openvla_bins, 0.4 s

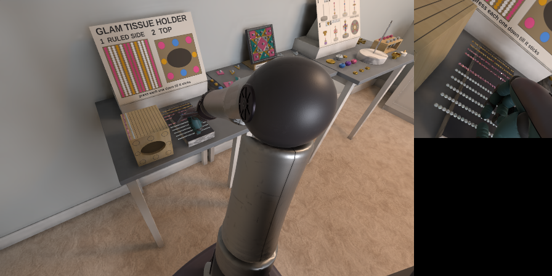R -49 -29 785, -3 67 74, -43 -68 59, 0, tips 17 36 106, 18 58 108, 7 43 74, -9 40 66, -21 39 59. Base. Camera 579, 0 -71 -71

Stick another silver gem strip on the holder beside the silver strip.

128 129 129 128 128 128 0 128 128 128 128 128 128 128 128 128 128 128 128 128 128 128 128 128 128
